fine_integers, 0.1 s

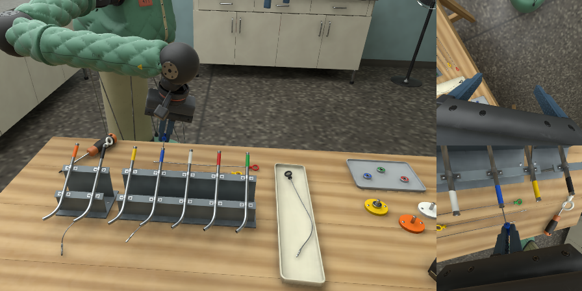R 820 -589 129, -27 -3 -96, -72 -66 22, 5. L 813 -66 384, 0 0 -100, 0 100 0, 110. Camera 1365 -1078 568, -51 67 -54, 79 62 2
82014,-58883,12881,27185,-12278,-3604,468,81345,-6572,38385,-2,-31399,-39,11000

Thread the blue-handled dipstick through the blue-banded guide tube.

82400,-59285,12673,27243,-12363,-4256,35,81321,-6561,38399,-1,-31408,-22,11000
